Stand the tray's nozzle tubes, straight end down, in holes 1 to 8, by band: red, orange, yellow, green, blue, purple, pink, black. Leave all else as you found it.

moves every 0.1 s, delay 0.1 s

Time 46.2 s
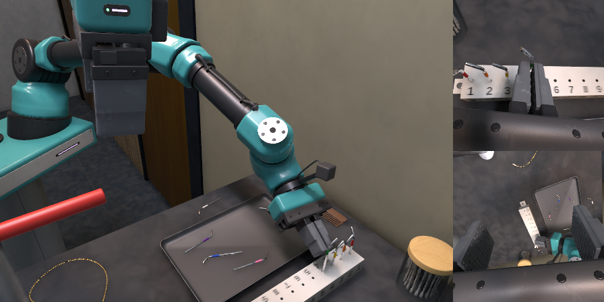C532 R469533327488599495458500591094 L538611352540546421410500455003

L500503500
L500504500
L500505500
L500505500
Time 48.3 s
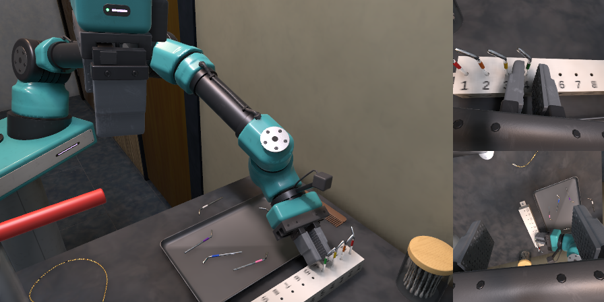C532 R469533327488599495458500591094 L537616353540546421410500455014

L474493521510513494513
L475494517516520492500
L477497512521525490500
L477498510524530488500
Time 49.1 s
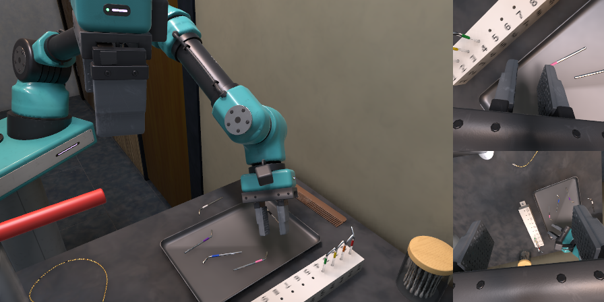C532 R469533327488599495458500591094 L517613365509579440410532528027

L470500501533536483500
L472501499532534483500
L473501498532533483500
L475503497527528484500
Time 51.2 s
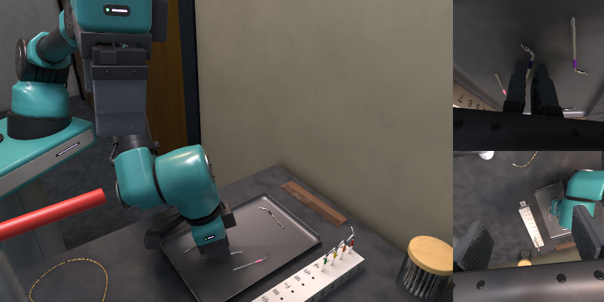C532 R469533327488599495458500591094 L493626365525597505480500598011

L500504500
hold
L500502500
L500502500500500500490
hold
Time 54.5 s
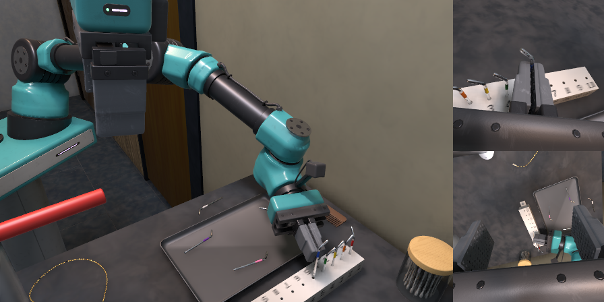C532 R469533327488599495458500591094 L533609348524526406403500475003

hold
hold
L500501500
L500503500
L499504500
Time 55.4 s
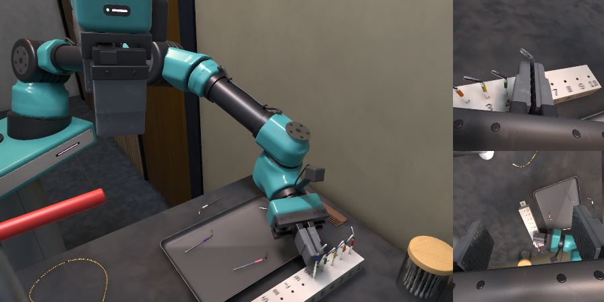C532 R469533327488599495458500591094 L533610348524526406403500475003

L500503500
L500503500
L500504500
L500505500
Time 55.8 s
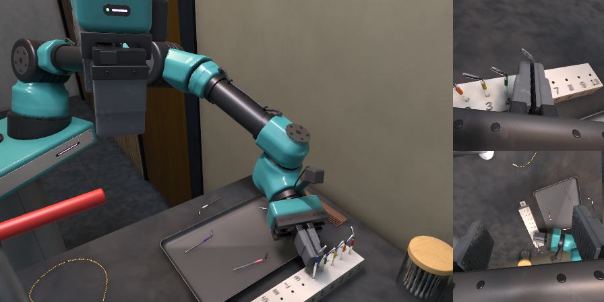C532 R469533327488599495458500591094 L533612348524526406403500475003

L500505500
L500505500
L499505500
L499506500
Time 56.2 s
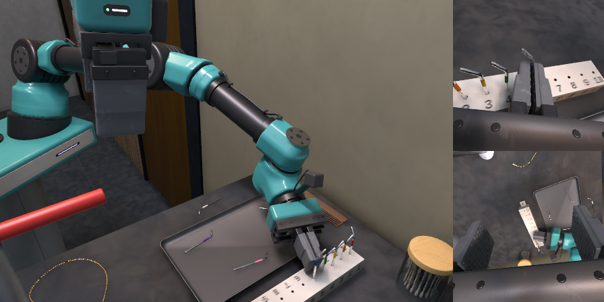C532 R469533327488599495458500591094 L533614348524526406403500475003

L500506500
L500504500
hold
hold
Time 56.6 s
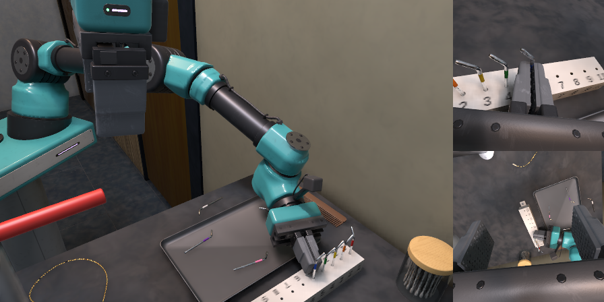C532 R469533327488599495458500591094 L533616348524526406403500475003

L500500500500500500511
hold
hold
hold
L499499502
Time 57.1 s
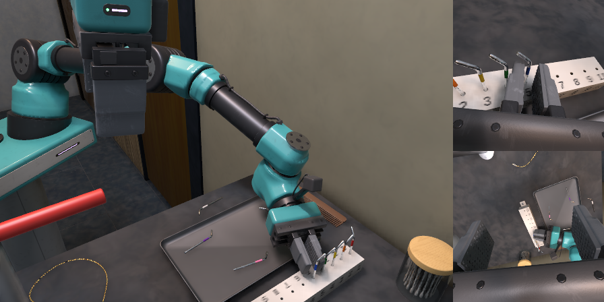C532 R469533327488599495458500591094 L533616348524526406403500475014

L497497507
L493495514502502497500
L487495522505506491500
L485494524509512481513
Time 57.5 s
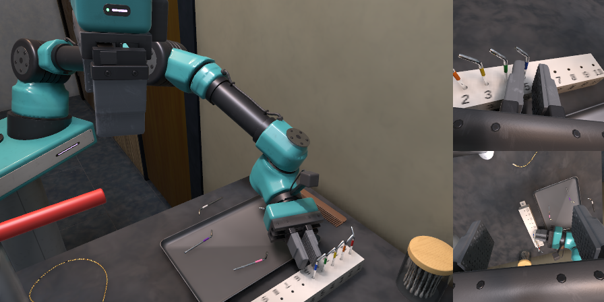C532 R469533327488599495458500591094 L532615351523527407403502476014

L487496521513520470500
L488497516516526462500
L490497512516529460500
L490496509514530461500
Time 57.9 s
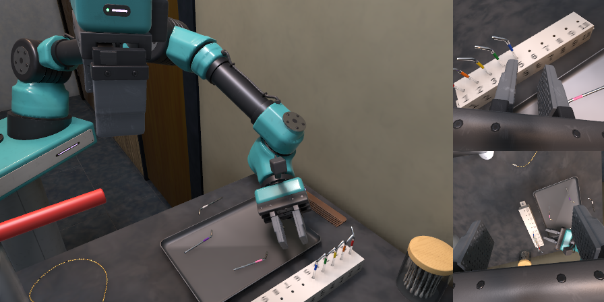C532 R469533327488599495458500591094 L526613360512536408410544506027

L489496508513531462500
L486495506512532463500
L485496505510533465500
L484497504509535466500
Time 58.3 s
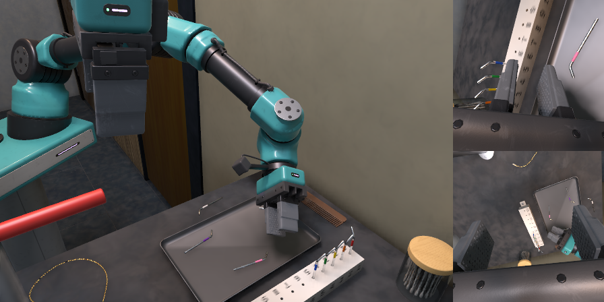C532 R469533327488599495458500591094 L520611364496552415461578550027

L482497503508536466500
L480497502507537468500
L479499503506538469500
L478500502506540471500
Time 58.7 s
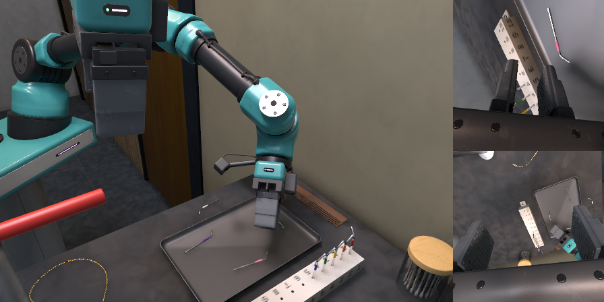C532 R469533327488599495458500591094 L513610365484567428532573561027

L478500503505541472500
L477501503504541474500
L476502504504542476500
L476504504504543477500
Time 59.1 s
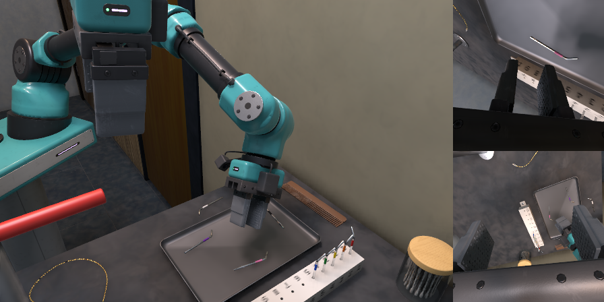C532 R469533327488599495458500591094 L503610367477581446587542527027

L477504506504543479500
L478505507504544481500
L479506508504544483500
L479507508504539486500
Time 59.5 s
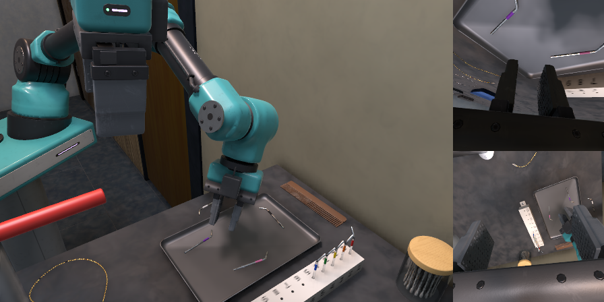C532 R469533327488599495458500591094 L493612369477591467593512466027

L480507508504532489500
L485508507502521493500
L490509505501509497500
L495507502
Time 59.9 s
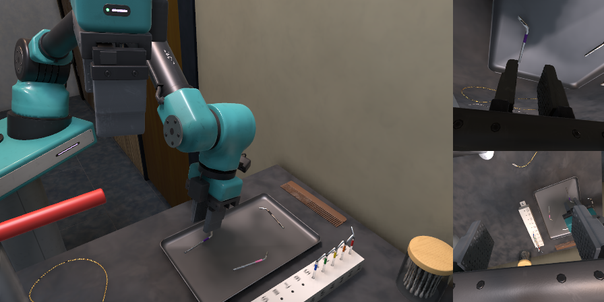C532 R469533327488599495458500591094 L485615373480596482568500427027

L498504501
hold
L500500500
hold
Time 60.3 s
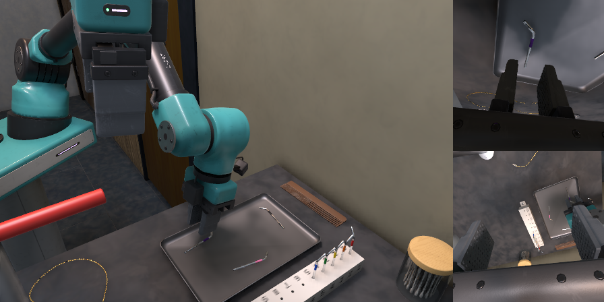C532 R469533327488599495458500591094 L483617373481597483567500426027

L500503500500500500484
L500508500
L500513500
L500515500
L500515501500501500500
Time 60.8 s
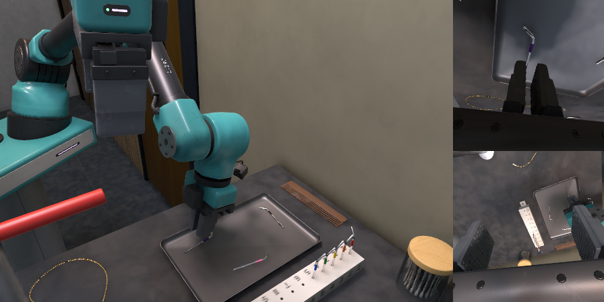C532 R469533327488599495458500591094 L483620373481597483567500425011

L500513501
L500511500
L500507500
L500504500
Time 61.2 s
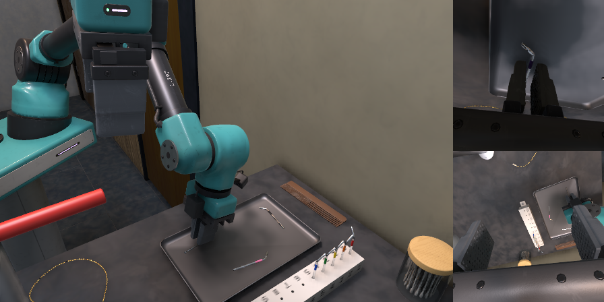C532 R469533327488599495458500591094 L483626373480597483566500425011

L500503500
hold
hold
L500501500500500500490
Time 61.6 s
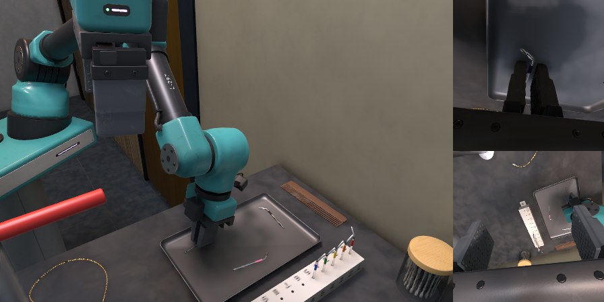C532 R469533327488599495458500591094 L483627373481597483566500425010

hold
hold
hold
hold
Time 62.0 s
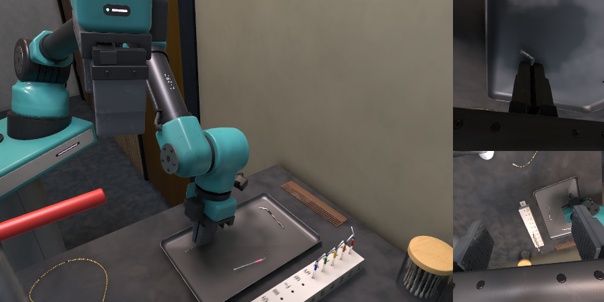C532 R469533327488599495458500591094 L483627373481597483566500425003

hold
L500495500
L503488498500498501500
L510479493498490503500
L516476488497480507500
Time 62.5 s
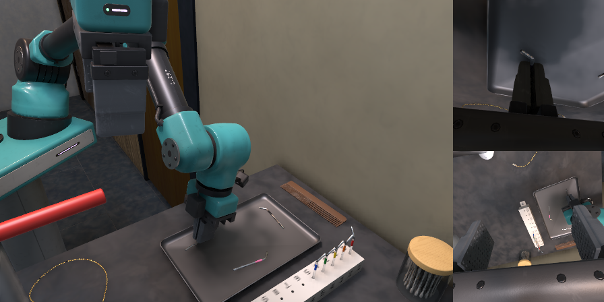C532 R469533327488599495458500591094 L485623373480596482568501427003

L519479487495468512500
L520484488494459516500
L521487490494456518500
L521488490495456520500
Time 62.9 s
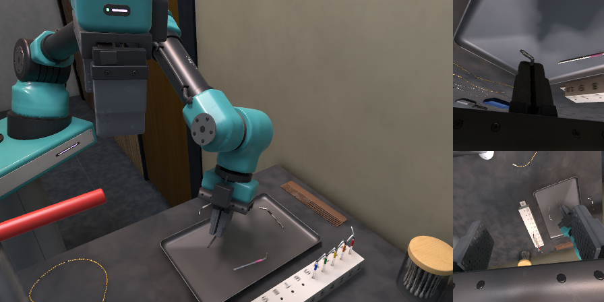C532 R469533327488599495458500591094 L493615367476590463595513470003

L521490492495458521500
L521491492494458523500
L521493493494459525500
L521494493494460526500
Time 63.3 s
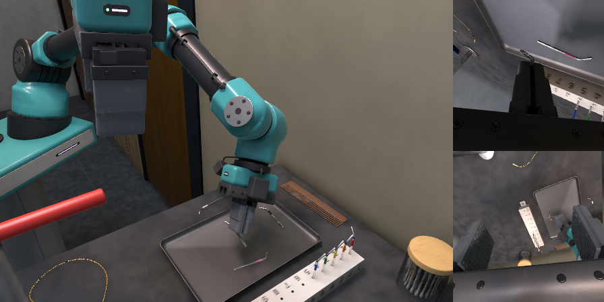C532 R469533327488599495458500591094 L502610364479578441585545528003

L521495494493461528500
L520495495492462529500
L519496495492463531500
L517497494491464532500
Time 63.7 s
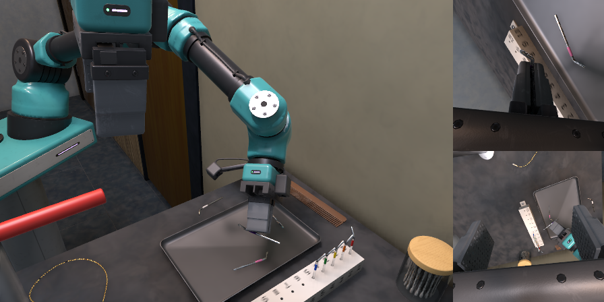C532 R469533327488599495458500591094 L511608361488563423531576558003

L515499494490465533500
L514499494490466534500
L513500493489468535500
L512500493487468535500
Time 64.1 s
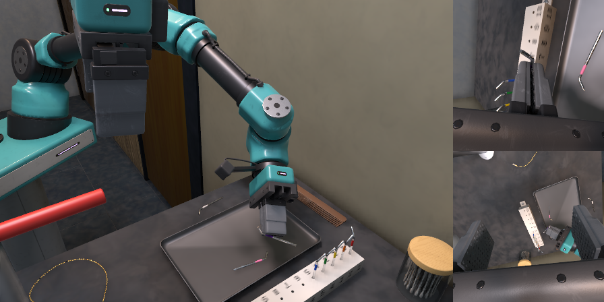C532 R469533327488599495458500591094 L517607358503548412461581543003

L510501492486469536500
L508501490485471537500
L506501489484474535500
L506500488483475534500
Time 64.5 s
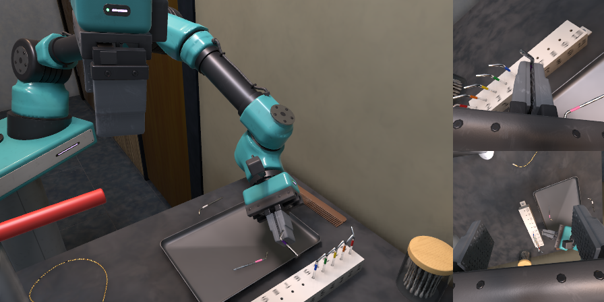C532 R469533327488599495458500591094 L522608354521535409413549498003

L508499487484478531500
L509499486486482526500
L510501485490489516500
L510503486495495508500
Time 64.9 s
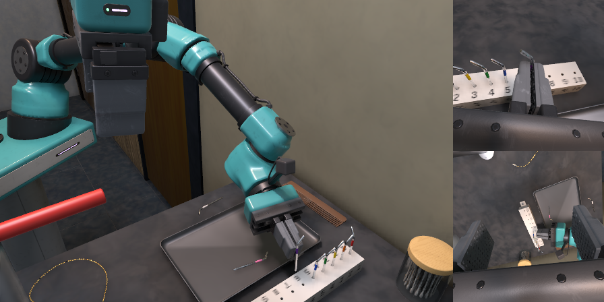C532 R469533327488599495458500591094 L525608348535527410407504464003

L508503490
L505502494500499500500
L502502497
hold
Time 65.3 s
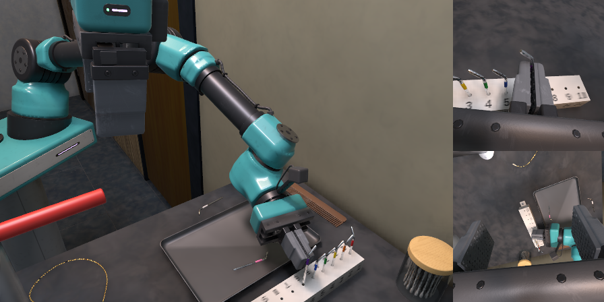C532 R469533327488599495458500591094 L528609344537526411408500462003

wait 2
L500501500
L500503501
L500504501
L500503500
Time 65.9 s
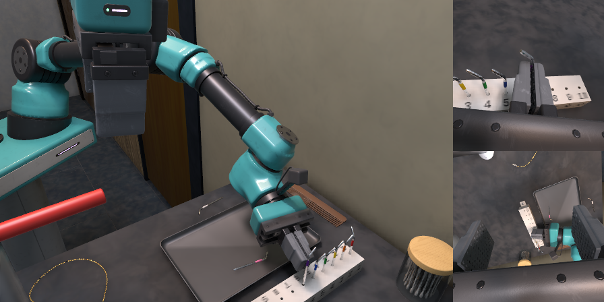C532 R469533327488599495458500591094 L528609344537526411408500462003

L500502500
L500502500
L500502500
L500503500
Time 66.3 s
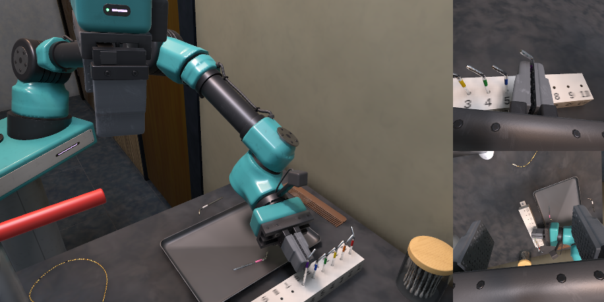C532 R469533327488599495458500591094 L528611345537526411408500462003

L500503500
L500504500
L500505500
L500506500
